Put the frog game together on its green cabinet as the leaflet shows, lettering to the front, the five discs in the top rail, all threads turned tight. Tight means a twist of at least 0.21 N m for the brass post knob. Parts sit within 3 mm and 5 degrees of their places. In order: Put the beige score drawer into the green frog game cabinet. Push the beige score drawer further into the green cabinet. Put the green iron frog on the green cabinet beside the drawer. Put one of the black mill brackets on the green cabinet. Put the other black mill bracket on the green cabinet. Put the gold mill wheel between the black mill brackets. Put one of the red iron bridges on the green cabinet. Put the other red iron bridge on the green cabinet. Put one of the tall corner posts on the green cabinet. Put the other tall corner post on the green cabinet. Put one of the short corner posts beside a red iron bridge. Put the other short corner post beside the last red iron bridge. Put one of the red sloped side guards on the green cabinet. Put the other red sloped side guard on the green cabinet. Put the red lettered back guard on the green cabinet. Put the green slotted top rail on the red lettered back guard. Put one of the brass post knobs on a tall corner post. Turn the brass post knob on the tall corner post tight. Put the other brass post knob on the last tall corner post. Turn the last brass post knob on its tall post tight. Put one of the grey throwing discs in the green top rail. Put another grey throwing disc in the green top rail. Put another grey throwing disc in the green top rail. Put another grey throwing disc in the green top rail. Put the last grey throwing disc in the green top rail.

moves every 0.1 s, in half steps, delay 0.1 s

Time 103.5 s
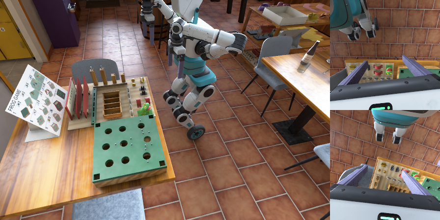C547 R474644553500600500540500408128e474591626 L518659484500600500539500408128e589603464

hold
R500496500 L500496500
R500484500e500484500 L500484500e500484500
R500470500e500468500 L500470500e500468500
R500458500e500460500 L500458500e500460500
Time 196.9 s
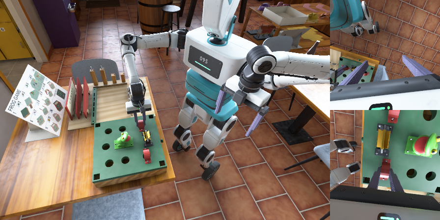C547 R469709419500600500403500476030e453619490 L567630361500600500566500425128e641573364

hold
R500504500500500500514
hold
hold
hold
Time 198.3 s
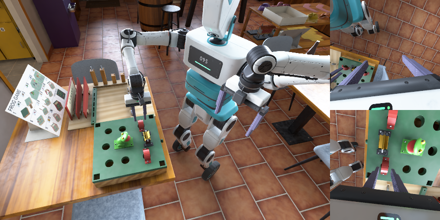C547 R469692419500600499403500476044e453611492 L567630361500600500566500425128e641573364

R500474500
R500488500
hold
hold
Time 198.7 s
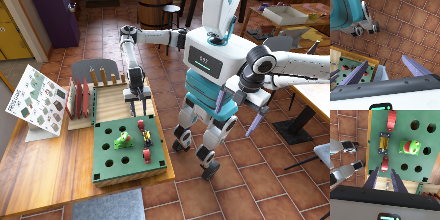C547 R469687419500600499403500476044e453609492 L567630361500600500566500425128e641573364

B500500501
B503500509
B509500522
B516501538
R500502496 L502502497 B521501551
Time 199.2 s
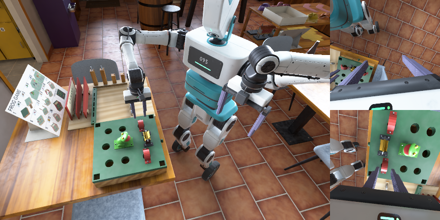C547 R470687413500600499404500472044e449609482 L570630359500600500569500428128e646573366

B524501561
R501500498 B526501566
B527502568
R501500498 B526502565
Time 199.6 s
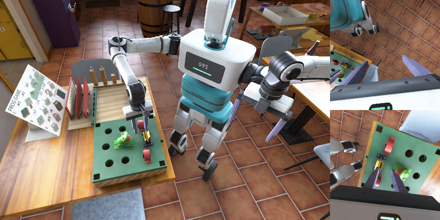C547 R475687385500600500411500454044e442609447 L584630352500600500582500442128e657574374

B524501559
B520501549
B514501536
R499500502 B507500521
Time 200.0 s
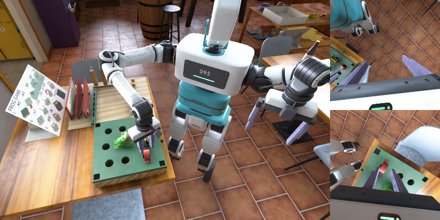C547 R485687361500600500421500439044e441609420 L598630347500600500590500457128e665574381

R498498503 L499498502
L496498502
hold
hold
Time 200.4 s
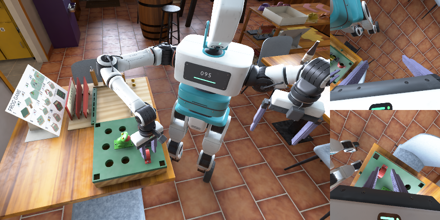C547 R486687359500600500422500437044e441609418 L599630348500600500591500459128e665573382

hold
hold
R494498510
R486496524500502500500
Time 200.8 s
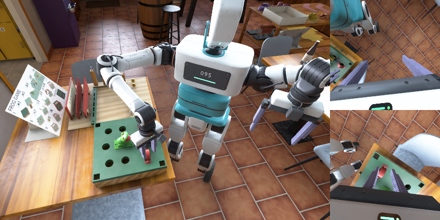C547 R486687359500600500422500437044e440609419 L599630347500600500591500459128e666573382

R473492547500504500500
R461490567500504500500
R453488581500504500500
R449488588502506501500
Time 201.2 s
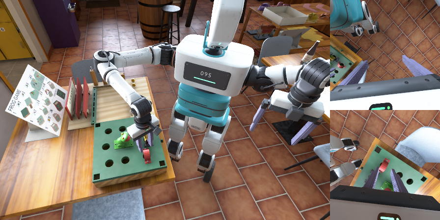C547 R479685371500600499420500439044e432609433 L599630347500600500591500459128e666573381

R448488590503506499500
R448488590503506499500
R448486590502506501500
R449488588502506501500
